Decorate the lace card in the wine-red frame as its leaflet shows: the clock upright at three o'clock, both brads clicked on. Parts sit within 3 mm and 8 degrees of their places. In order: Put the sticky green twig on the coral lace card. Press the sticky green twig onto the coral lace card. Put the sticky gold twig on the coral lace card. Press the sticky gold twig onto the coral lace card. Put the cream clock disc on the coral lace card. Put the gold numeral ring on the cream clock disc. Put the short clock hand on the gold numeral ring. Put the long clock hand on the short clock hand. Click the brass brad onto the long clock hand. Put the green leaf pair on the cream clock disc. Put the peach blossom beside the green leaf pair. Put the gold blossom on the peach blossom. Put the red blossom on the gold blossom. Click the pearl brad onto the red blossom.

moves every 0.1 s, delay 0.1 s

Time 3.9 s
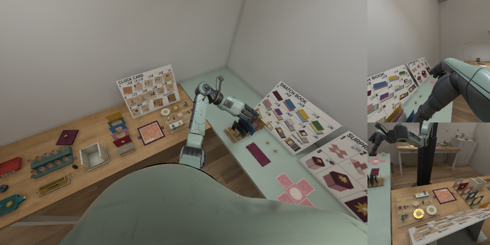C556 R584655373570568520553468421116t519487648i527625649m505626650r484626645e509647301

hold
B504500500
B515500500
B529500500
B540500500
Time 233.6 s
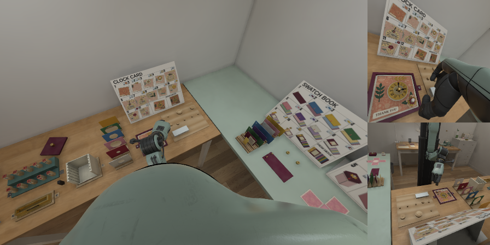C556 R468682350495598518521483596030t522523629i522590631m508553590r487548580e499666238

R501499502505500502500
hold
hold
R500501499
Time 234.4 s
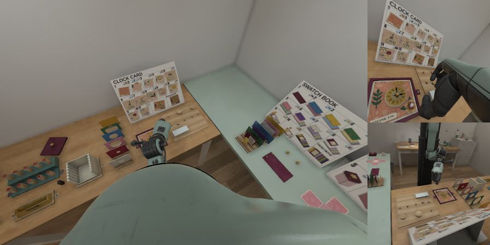C556 R468681351493597525521477595030t521523629i522590631m508553590r487548580e501666234

hold
hold
hold
hold
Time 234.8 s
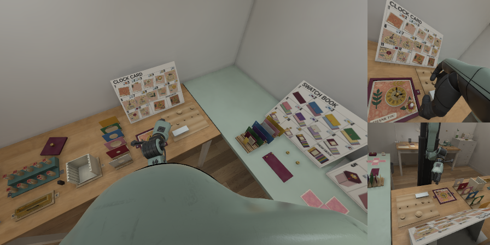C556 R468681351493597525521477595030t521523629i522590631m508553590r487548580e501666234

hold
hold
hold
hold
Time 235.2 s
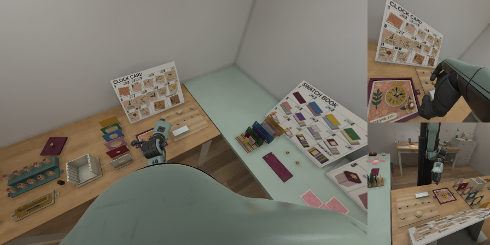C556 R468681351493597525521477595030t521523629i522590631m508553590r487548580e501666234

done
